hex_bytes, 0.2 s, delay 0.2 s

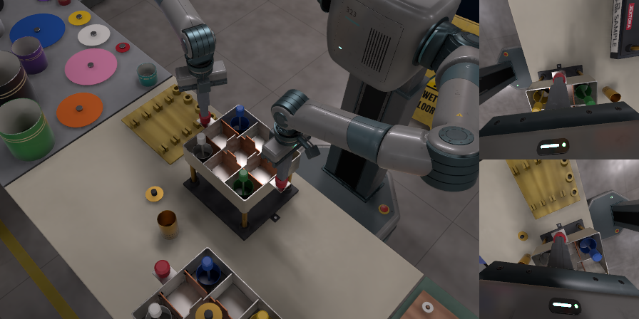R -96 1062 908, 0 100 0, 97 0 24, 0. L 117 1061 690, 0 100 0, -72 0 -69, 0. Base. Camera 2111, 0 82 57, 100 -1 0

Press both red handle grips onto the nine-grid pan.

7FF801813800800800FFF8027FE824800800800FFF800800800
